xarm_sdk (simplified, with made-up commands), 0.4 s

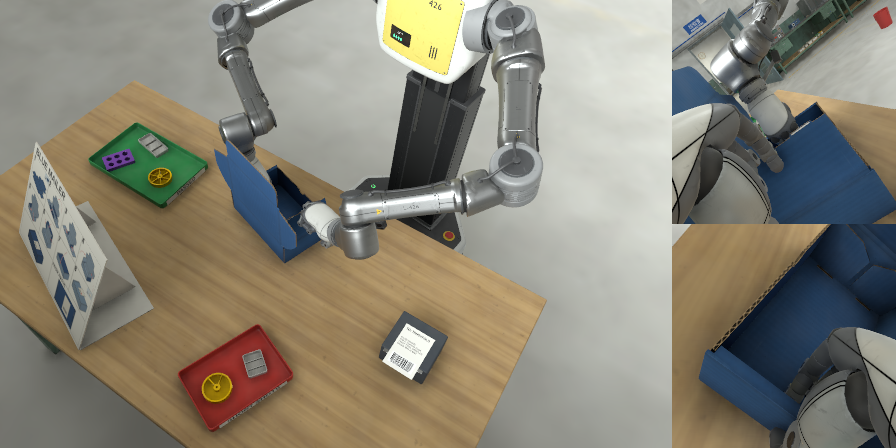R 575 -179 820, -4 -32 -95, 12 94 -32, 2, tips 17 34 121, 20 57 123, 7 48 67, -11 47 60. L 619 89 933, -5 -31 -95, 15 94 -32, 42, tips 12 -11 131, 16 -91 132, 7 -47 80, -11 -43 71. Base. Camera 1223 614 2052, -47 -36 -81, -65 76 4
right.set_servo_cartesian([575.3, -178.5, 820.2, -161.2, 0.0, 172.4])
right.set_gripper_position(18)
right.move_thumb(17.1, 34.3, 121.2)
right.move_index(19.8, 57.1, 122.9)
right.move_middle(6.7, 48.4, 67.5)
right.move_ring(-11.2, 46.9, 59.9)
left.set_servo_cartesian([619.4, 88.5, 933.3, -161.6, -0.1, 171.0])
left.set_gripper_position(347)
left.move_thumb(12.3, -10.6, 130.8)
left.move_index(16.1, -91.2, 131.9)
left.move_middle(7.0, -47.0, 79.9)
left.move_ring(-10.8, -43.0, 71.3)
base.move(0.0, 0.0, 0.0)

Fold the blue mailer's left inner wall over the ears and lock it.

right.set_servo_cartesian([575.0, -179.7, 817.4, -160.6, 0.1, 172.2])
right.set_gripper_position(0)
right.move_thumb(21.0, 54.9, 113.5)
right.move_index(23.9, 36.7, 109.5)
right.move_middle(6.7, 48.4, 67.4)
right.move_ring(-11.1, 46.5, 59.6)
left.set_servo_cartesian([612.8, 52.0, 899.8, -156.9, -0.2, 170.9])
left.set_gripper_position(223)
left.move_thumb(13.6, -24.8, 128.7)
left.move_index(17.1, -77.2, 130.2)
left.move_middle(7.0, -47.0, 76.9)
left.move_ring(-10.8, -43.0, 68.3)
base.move(0.2, 0.0, 0.0)
